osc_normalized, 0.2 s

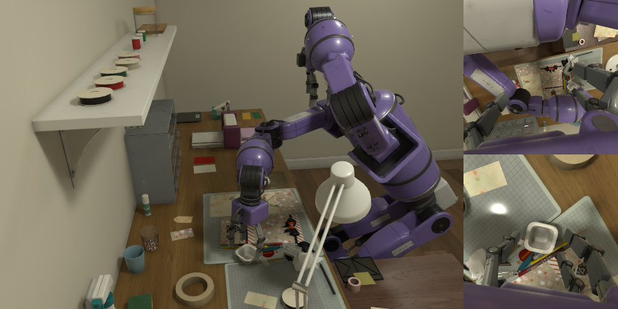R 577 311 62, 6 5 -100, 63 -78 0, 86. L 329 109 473, -2 0 -100, 0 100 0, 128. Camera 681 1264 869, -6 -89 -45, -100 8 -3

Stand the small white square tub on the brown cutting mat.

[0.004, 0.005, -0.097, 0.009, -0.013, 0.000, -0.34, 0.000, 0.000, 0.000, 0.000, 0.000, 0.000, -1.00]
